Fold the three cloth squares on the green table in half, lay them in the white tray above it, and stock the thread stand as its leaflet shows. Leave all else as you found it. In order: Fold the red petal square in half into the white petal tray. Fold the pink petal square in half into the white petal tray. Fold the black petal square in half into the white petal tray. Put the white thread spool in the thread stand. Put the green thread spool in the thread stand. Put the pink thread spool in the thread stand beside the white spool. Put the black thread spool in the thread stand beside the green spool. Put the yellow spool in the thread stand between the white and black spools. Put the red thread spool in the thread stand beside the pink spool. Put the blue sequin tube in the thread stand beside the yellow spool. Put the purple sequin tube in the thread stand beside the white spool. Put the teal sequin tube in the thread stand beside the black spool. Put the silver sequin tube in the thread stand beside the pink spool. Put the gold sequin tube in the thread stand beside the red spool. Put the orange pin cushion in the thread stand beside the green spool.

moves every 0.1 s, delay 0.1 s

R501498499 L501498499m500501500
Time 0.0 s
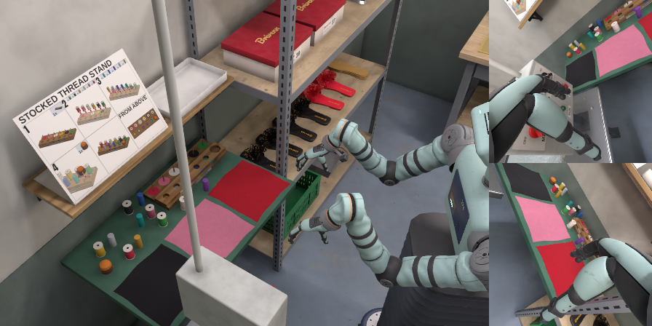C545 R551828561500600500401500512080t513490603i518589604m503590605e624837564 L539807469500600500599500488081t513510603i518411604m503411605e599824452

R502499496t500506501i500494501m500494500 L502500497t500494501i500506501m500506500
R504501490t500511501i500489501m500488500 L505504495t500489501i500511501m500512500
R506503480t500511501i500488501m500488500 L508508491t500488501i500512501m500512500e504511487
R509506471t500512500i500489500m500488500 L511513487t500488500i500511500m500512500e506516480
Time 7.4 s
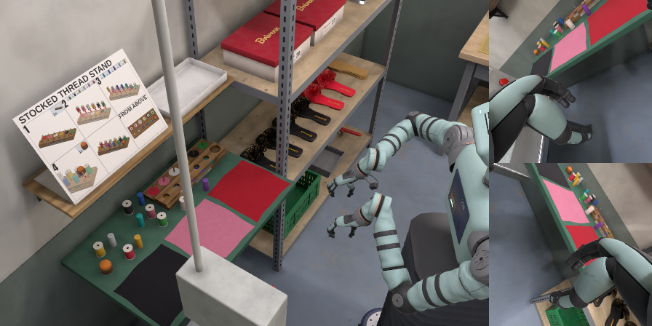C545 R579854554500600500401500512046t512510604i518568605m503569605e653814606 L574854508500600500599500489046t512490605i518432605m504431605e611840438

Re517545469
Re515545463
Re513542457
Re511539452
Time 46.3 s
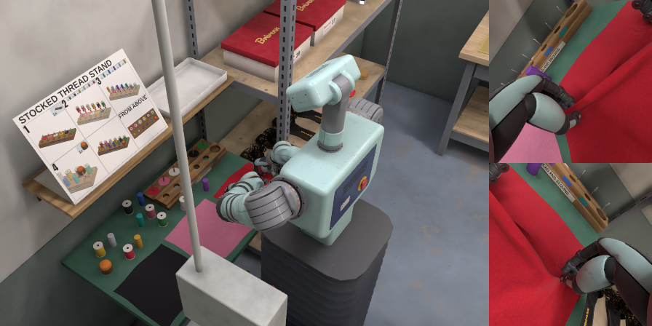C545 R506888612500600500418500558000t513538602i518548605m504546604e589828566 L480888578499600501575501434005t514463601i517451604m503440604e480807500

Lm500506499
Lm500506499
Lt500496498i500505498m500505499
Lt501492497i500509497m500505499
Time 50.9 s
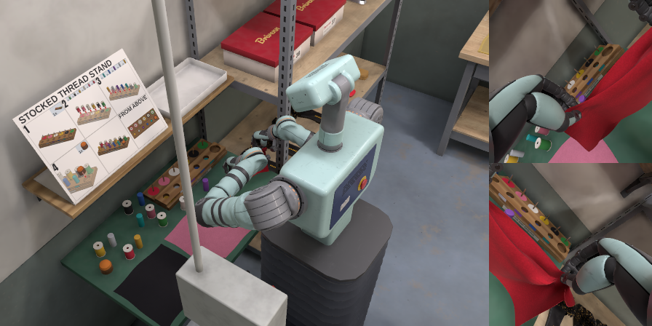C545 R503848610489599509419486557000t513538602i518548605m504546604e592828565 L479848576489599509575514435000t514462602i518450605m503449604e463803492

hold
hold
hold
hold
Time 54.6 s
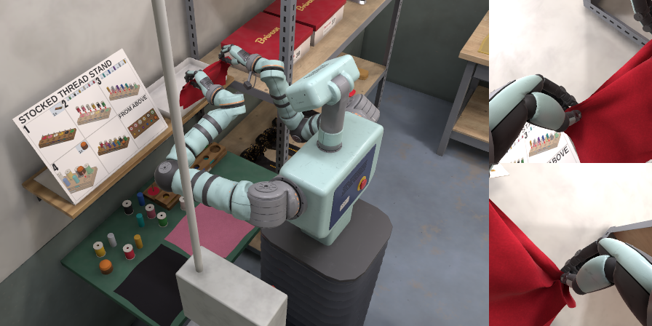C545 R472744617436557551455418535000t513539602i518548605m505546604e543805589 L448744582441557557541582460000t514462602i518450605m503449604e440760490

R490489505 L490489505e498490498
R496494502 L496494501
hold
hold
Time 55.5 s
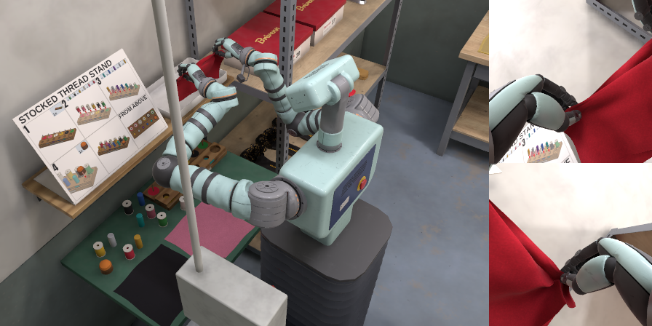C545 R468741619436557551455418535000t513539602i518548605m505546604e540800592 L443741585441557557541582461000t514462602i518450605m503449604e439755490

L502499499
hold
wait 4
R498499501 L497498501499500500500
R493499504499500499500 L493498504499500499500
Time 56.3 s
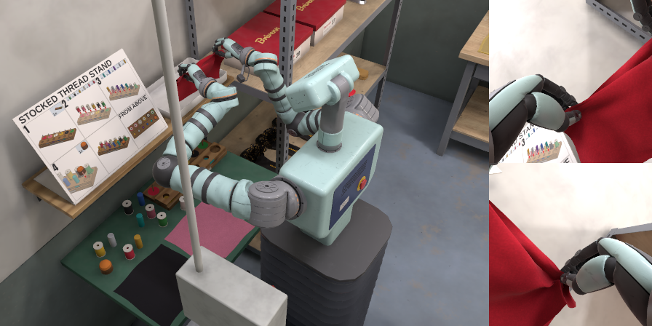C545 R468741620436557551455418535000t513539602i518548605m505546604e540801592 L443741585441557557541582460000t514462602i518450605m503449604e439755490

R486498508498500498500 L487499508499500498500
R481499511498500497500 L481499512498500497500
R477499513498500497500 L477499514497500497500e501489502
R476500515497500497500 L476500514497500497500e501488502
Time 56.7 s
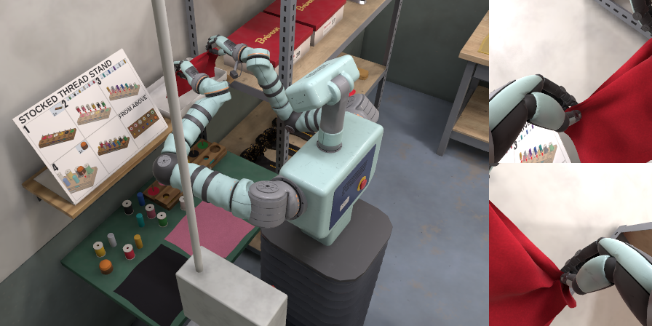C545 R461742624438561549452421538000t513539602i518548605m505546604e537797593 L436742590443561555544579458000t514462602i518450605m503449604e440753491

R477501515497500497500 L476501514497501497500e502491504
R477503514498500497500 L477503514497501497500e503494506
R477504514498500496500 L477504514497500496500e504493507
R477506514497500496500 L477506514497500496500e505494509
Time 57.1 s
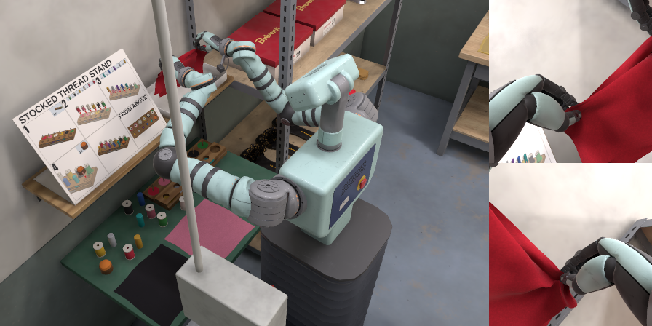C545 R450743631441566547448425541000t513539602i518548605m505546604e534790595 L426743597446566552548575454000t514462602i518450605m503449604e441749492

R477506514497500497500 L477507515497500497500
R477506514498500497500 L477506514498500497500
R478506514498500497500 L478506513498500497500
R481505512498500497500 L480505512497500497500
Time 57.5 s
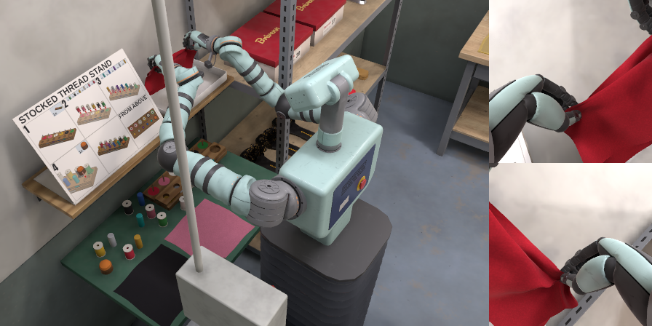C545 R440747639445571543444430544000t513539602i518548605m505546604e530783596 L415747604449571548552570451000t514462602i518450605m503449604e443747497

R486503508499500498500 L487503509
R492501504499500499500 L492502504499500499500
R497499501 L497500501
hold
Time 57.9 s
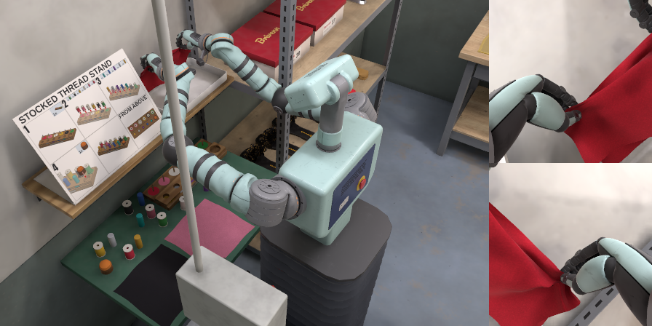C545 R434749643447574542442433546000t513539602i518548605m505546604e527777597 L409749608451574546553567449000t514462602i518450605m503449604e447746501

hold
hold
hold
hold
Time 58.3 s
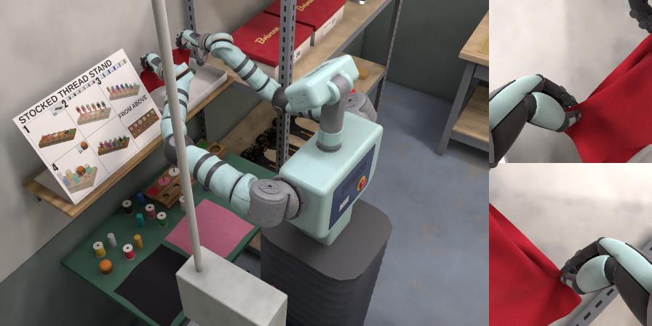C545 R434749642447574542442433546000t513539602i518548605m505546604e527777597 L409749608451574546553567449000t514462602i518450605m503449604e447746502

hold
hold
L501498498
hold
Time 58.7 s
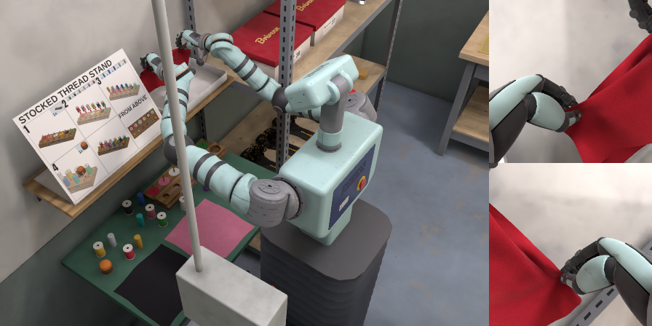C545 R434749643447574542442433546000t513539602i518548605m505546604e527777597 L409749608451574546553567449000t514462602i518450605m503449604e447746502

hold
hold
hold
hold
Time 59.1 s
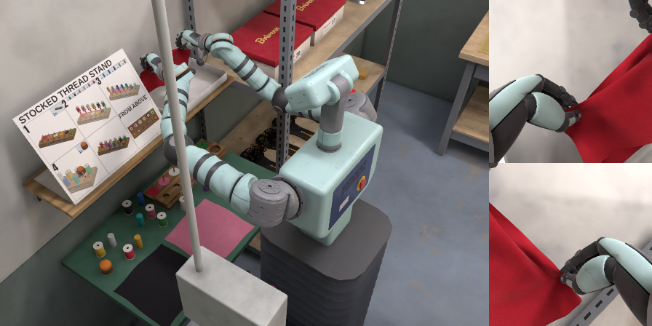C545 R434749643447574542442433546000t513539602i518548605m505546604e527777597 L409749608451574546553567449000t514462602i518450605m503449604e447746502

hold
hold
hold
R500498500 L501498499
R498498501 L501498500
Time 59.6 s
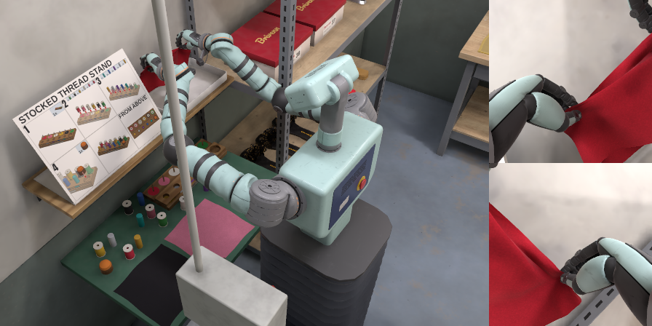C545 R434749643447574542442433546000t513539602i518548605m505546604e527777597 L409749608451574546553567449000t514462602i518450605m503449604e447746502

R496497503 L500499501
R495497504 L499499501
R497499503 L499500501
R499501501 L500502500
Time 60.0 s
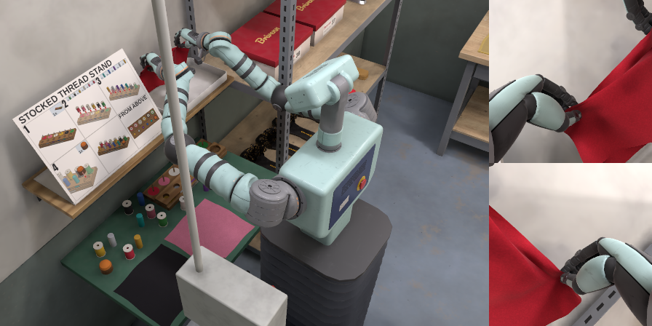C545 R432749644447574542442433546000t513539602i518548605m505546604e526775597 L409749609451574546553567448000t514462602i518450605m503449604e448746503

R503503498500500499500 L501505499500500499500
R506506496 L502506498
R506507495499500499500 L502507497499500499500
R505508496 L502508497
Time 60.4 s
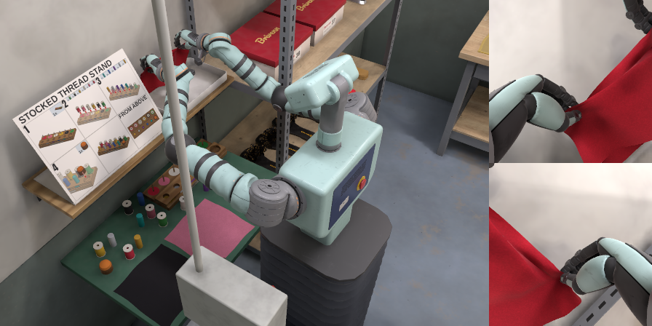C545 R432751644448575542441433546000t513539602i518548605m505546604e527776597 L409752610452575546554566448000t514462602i518450605m503449604e448747503

R502509498 L502508498
R500510500 L501509498e500502501
R499510500499500499500 L501509498499500499500
R499510500 L502508498
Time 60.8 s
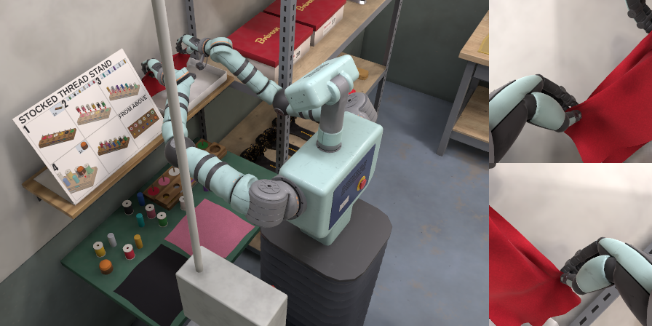C545 R433756644448575541441434547000t513539602i518548605m505546604e528779597 L409756609453575545554566448000t514462602i518450605m503449604e447749503

R500510499500500499500 L503508497
R501509498500500499500i498476488 L504508497499500499500
R503508497499500498500 L504509496499500498500
R505508496498500498500m499489494 L506508495499500498500
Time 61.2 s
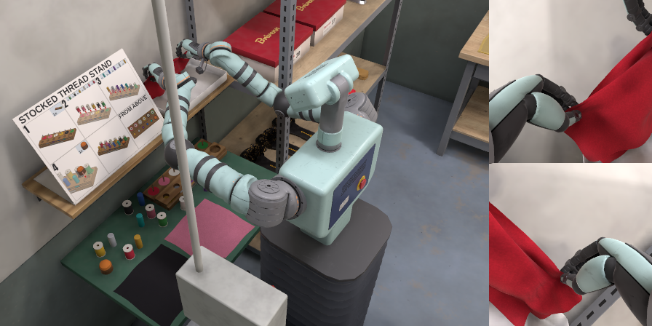C545 R433761644450577540440436547000t513539602i518548605m505546604e528781596 L410761609454577544555564447000t514462602i518450605m503449604e447750502

R506507496498500498500t505529481 L506507495498500498500
R506506496 L506507495
R505504496499500499500t506529482 L505505496499500499500
R504503497 L503502497499500499500
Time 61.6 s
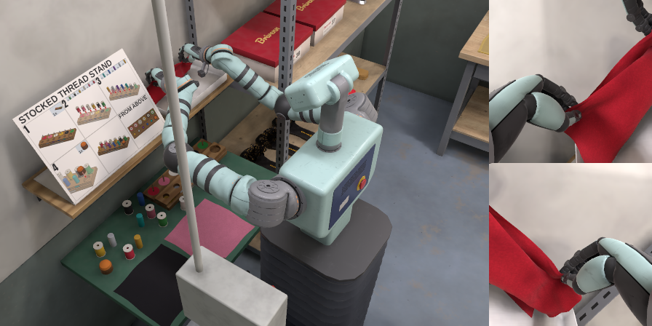C545 R435765643452579538438438549000t512539602i519545605m505546604e530784595 L412765607456579543557561445000t514462602i518450605m503449604e446753501

L502500498
hold
Rt506529481i497478487
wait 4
L501497498
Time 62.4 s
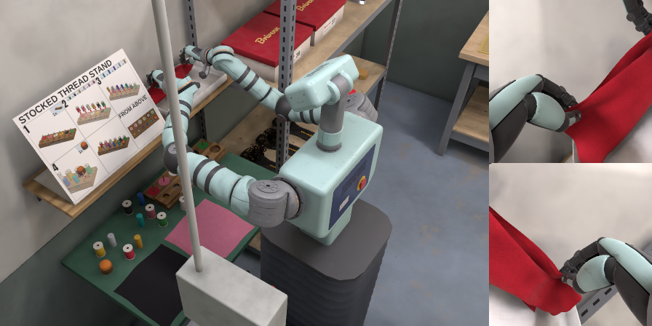C545 R435766642452579538438439549000t512540602i519546605m505547605e530785595 L412766607456580542557560445000t514462602i518450605m503449604e446753501

R502498499
hold
R501498498
hold
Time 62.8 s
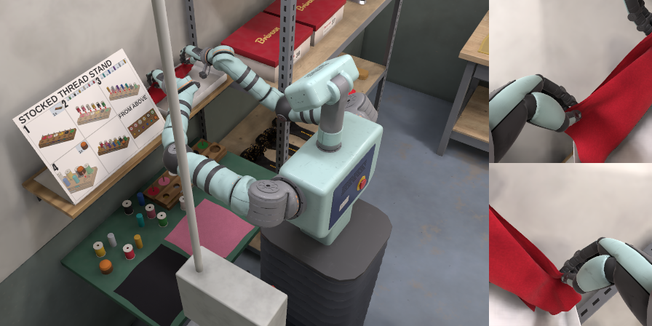C545 R436766642452579538438439549000t512540602i519546605m505547605e530785595 L412766607456580542557560445000t514462602i518450605m503449604e446753501

R502498498500500499500 L502499498
R503500498 L503500497
R505501497499500499500 L505501496499500499500
R507503496499500499500 L507503496
R508504495499500498500 L508504495498500498500
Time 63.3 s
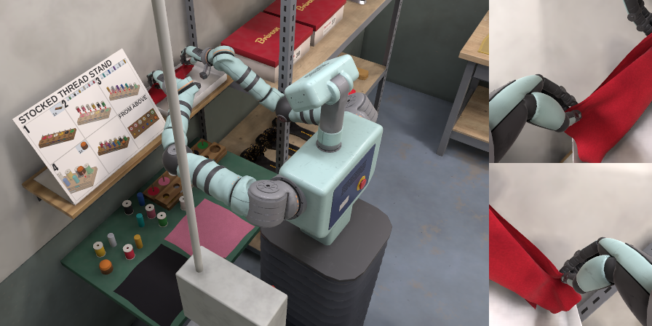C545 R437767642453580537437440550000t512540602i519546605m505547605e530786595 L413766606457580541558560444000t514462602i518450605m503449604e445753500

R509505494498500498500 L509505494
R510505493498500498500 L509506494498500498500
R510505494499500498500 L509506494498500498500
R509506495499500497500m500488494 L508505494498500498500
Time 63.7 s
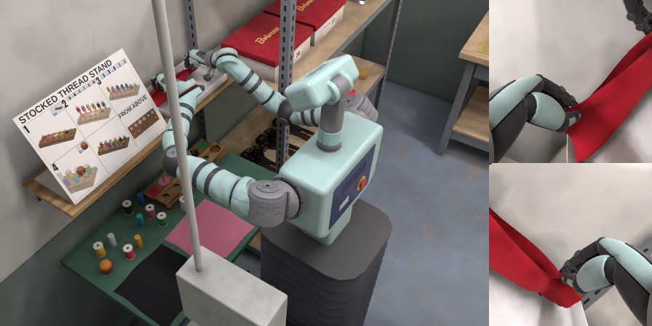C545 R440769640455582535435443551000t512540602i519546605m504547605e532790594 L417770604459582539559557443000t514462602i518450605m503449604e445755499

R508507494498500497500e504504501 L508506494498500497500
R508507494497500497500 L507508495498500497500
R507508495497500497500 L506508495497500497500e500500499
R506508495498500497500 L507508495497500497500
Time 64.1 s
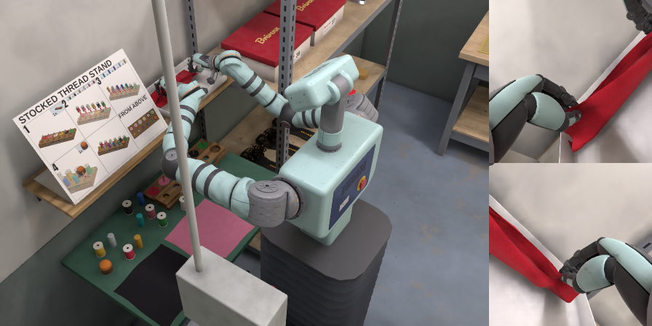C545 R444773638459585533433447553000t513540602i519545605m506547605e534792594 L420773602462585537561553441000t514462602i518450605m503449604e444757498

R507507495498500497500 L507507495497500497500
R507508496497500496500 L506508496497500497500
R506508496497500496500 L506507496498500497500
R505506496 L505506496498500498500
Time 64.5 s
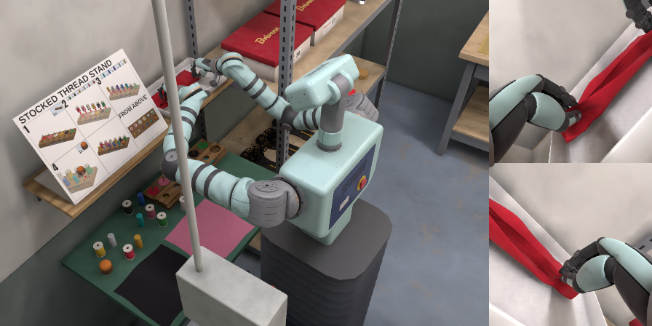C545 R446777636463588529431453555000t513540602i519545605m506547605e535794593 L423777601466588532563547439000t514462602i518450605m503449604e444757498

R504503497499500499500 L503504497498500498500
R503501498499500499500 L502502498
hold
L501498498
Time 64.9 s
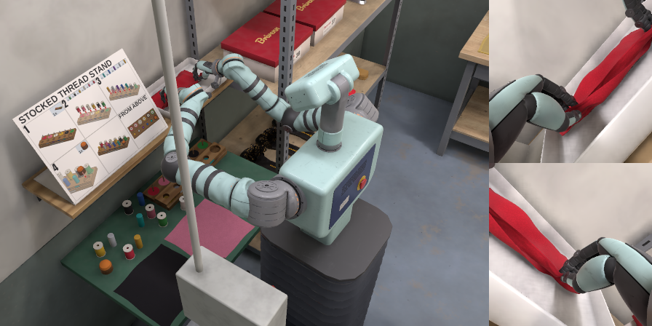C545 R448780635465590527430456556000t513540602i519545605m506547605e535796592 L424780600468590530565544438000t514462602i518450605m503449604e444758497

hold
hold
R501498498500500499500 L501498498
R503498497 L502498498499500499500
R505498497499500498500 L504498497498500498500
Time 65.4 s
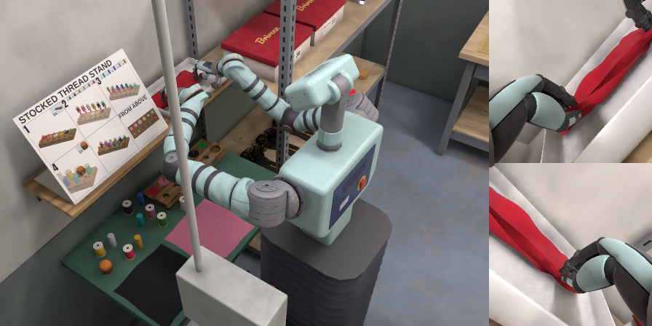C545 R448780635466590527429456556000t513540602i519545605m506547605e535795592 L424780600469590530565543437000t514462602i518450605m503449604e444758497

R506498496497500497500 L505498496498500497500
R506498496497500496500 L505498495497500497500
R507497496497500495500e499495504 L506498494496500497500
R507497495497500495500e500494507 L506498495496500496500
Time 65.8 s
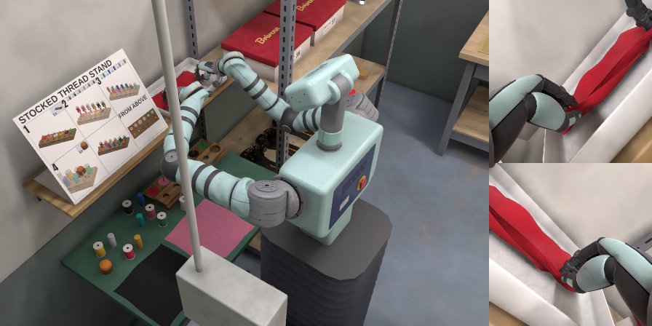C545 R450780633470593523427462557000t513540602i519545605m506547605e534795591 L426780598472593526567538436000t514462602i518450605m503449604e444758497

R507498495497500496500e500495506 L506498495496500496500
R507498496497500496500 L505497495497500496500
R507498497497500496500 L505497496497500497500
R505498497498500497500 L504498496498500498500
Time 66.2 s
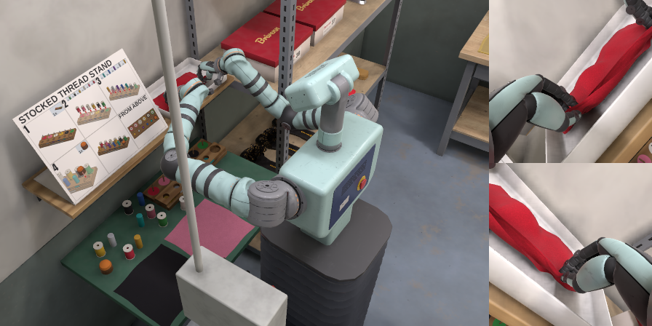C545 R453780632476595519425469559000t513540602i519545605m506547605e534794593 L428780596478595521569530434000t514462602i518450605m503449604e444757498

R503498498499500498500 L502499496499500498500
R502498499
R502498499
hold
hold
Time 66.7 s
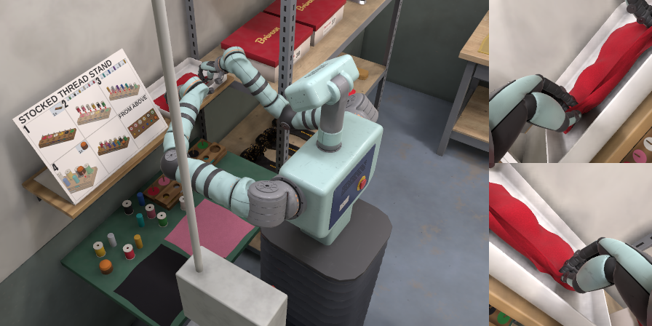C545 R454780631478596518425472559000t513540602i519545605m506547605e533793593 L429780596480596519569528433000t514462602i518450605m503449604e444756498

Rt505528482i497479488 Li498514495
Rt503518490i497486493m498493496 Lt500494497i499508497m500501499
Rt501496500i498502499m497504499 Lt499508501i499497499m500495500
Rt501480502i500513500m498513500 Lt499518502i500490500m500490501
Rt503477503i502515501m499514501 Lt499520503i500488501
Rt502480502i501513501m499510501
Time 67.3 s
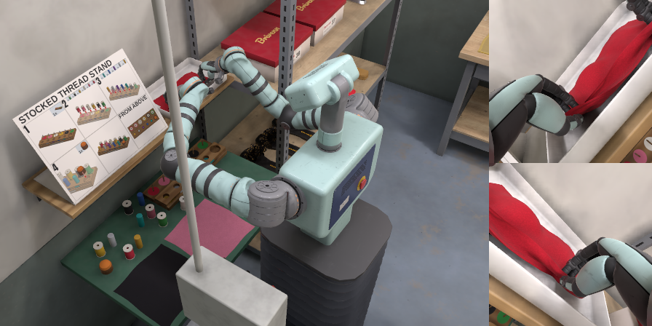C545 R454780631478596518425472559010t512530603i517553605m504554605e534793593 L429780596480596519569528433015t513472603i518445605m503443605e444756498

Rt500491500i500505500 Lt500506500
Rt500498500 Lt500502500i500499500
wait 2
Rt500497500i500503500m500502499 L501498499t500502500i500498500m500497500
R501497499t500493500i500507500m500506500 L501497499t500507500i500493500m500492500
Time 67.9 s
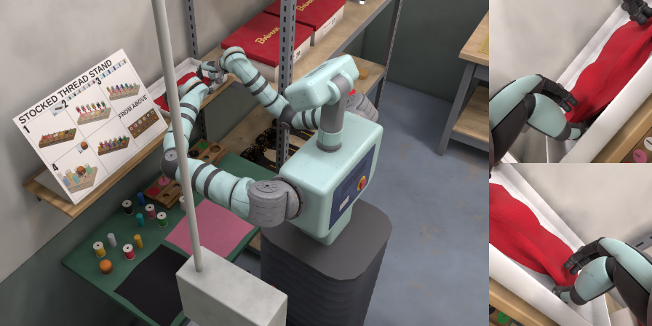C545 R454780631478596518425472559031t513518604i517561605m503561606e534793593 L429780596480596519569528433030t513482605i518439605m503440605e444756498

R501495499 L501495499
R501493498t500494500 L502492498
R501491498t500498500 L502490498t500502500
R502489498 L501489498
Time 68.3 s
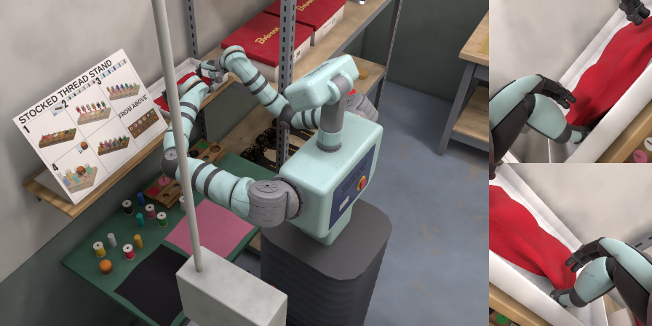C545 R454778631478596518425472559043t513511604i518567605m503567605e533792593 L429778596480596519569528433043t513488605i518433605m503432605e444755498

R502488498 L501488498
R501488498 L502488498
R501488498 L502488498e500491500
R502488498 L502488498
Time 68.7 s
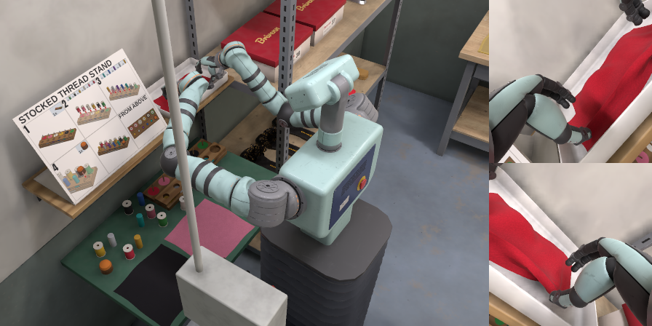C545 R455774631478596518424472559044t513511604i518568605m503567605e531790593 L429774595480596520569528433044t513489605i518432605m503432605e444753498

R503487498500500501500 L503487498500500501500
R504484497501500502500 L503485497501499502500
R505482496502500502500 L505482496502499502500
R507480495503500503500 L506479494503499503500
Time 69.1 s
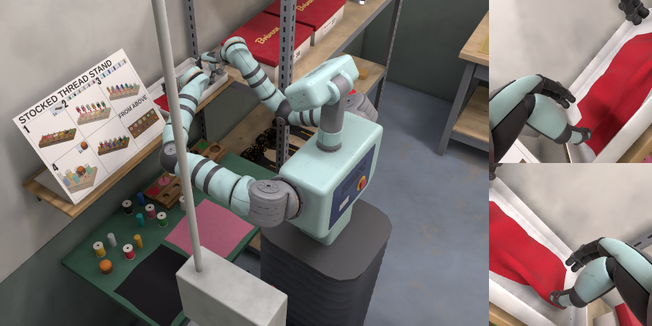C545 R455769630477596518425471559044t513511604i518568605m503567605e530788593 L430769595479596520569529434044t513489605i518432605m503432605e444750498

R508478494503500504500 L507478493503499504500
R508477493503500504500 L508478493503499504500
R508478494503500504500 L508479494504499504500
R508480495503500504500 L507479494504499504500
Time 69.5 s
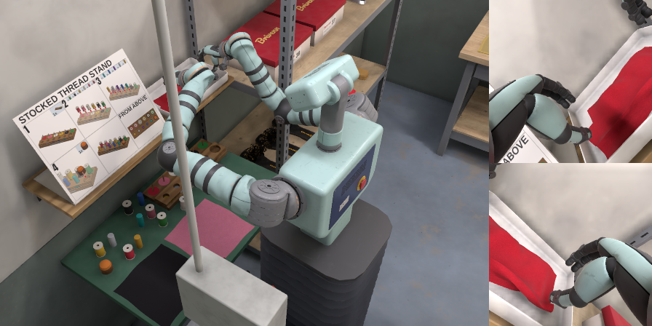C545 R458760628472593522427464558044t513511604i518568605m503567605e529786593 L433760593474593524568536436044t513489605i518432605m503432605e443746497

R507481495503500504500 L506481495503499503500
R505485496 L505486496502499502500
R503491497501501501500 L504491497
R502495498501500501500 L502495498
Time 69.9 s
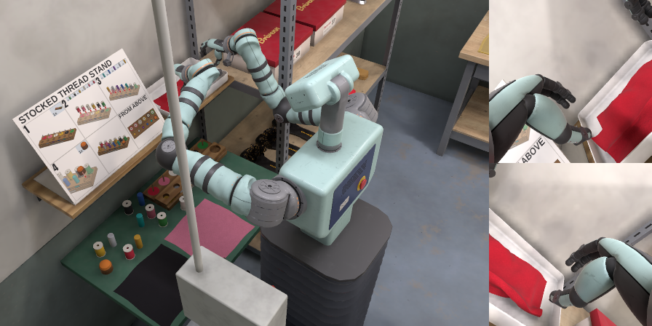C545 R460753627467591526428458556044t513511604i518568605m503567605e528785593 L435753591469591528568542439044t513489605i518432605m503432605e443744496

hold
R501498499 L501498499500500501500
hold
hold
